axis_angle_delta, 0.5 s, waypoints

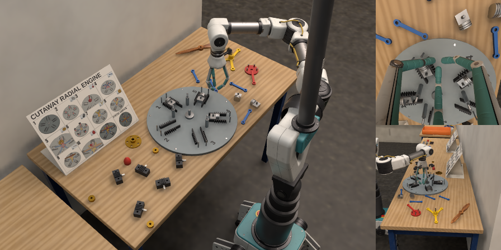R 523 -245 97, 0 -2 -100, -77 64 -1, 15, tips 0 -14 199, 12 7 199, -12 7 200. Base. Camera -163 893 1346, 39 -52 -76, -80 -59 -1

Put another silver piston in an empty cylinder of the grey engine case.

position: -7.9 -8.9 -3.7; rotation: 0.03 -0.02 -1.00 30.4; gripper: 1.5; thumb: 0.0 0.0 0.0; index: 0.1 0.0 0.0; middle: 0.0 0.0 0.0
base: 0.0 0.0 0.0
